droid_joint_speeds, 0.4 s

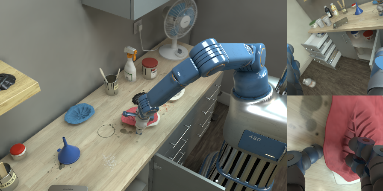R joints 6 58 -54 101 9 22 115, 312 -536 42, -25 -32 -91, -87 -33 36, 34, tips 0 -29 116, 15 29 118, -15 28 117. L joints 3 11 -18 146 92 60 -100, 375 95 331, 51 -83 -23, -82 -39 -42, 115, tips 0 72 116, 15 -71 117, -15 -71 117. Torso joints 204. Camera 1006 -164 912, -67 -34 -66, -46 89 1

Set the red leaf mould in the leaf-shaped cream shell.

[0.11, -0.13, 0.10, 0.08, 0.01, -0.13, -0.10, 0.69, 0.000, 0.000, 0.000, 0.000, 0.000, 0.000, 0.000, 0.000, 0.000, 0.00, 0.00, 0.00, 0.00, 0.00, 0.00, 0.00, 0.00, 0.000, 0.000, 0.000, 0.000, 0.000, 0.000, 0.000, 0.000, 0.000, 0.000]
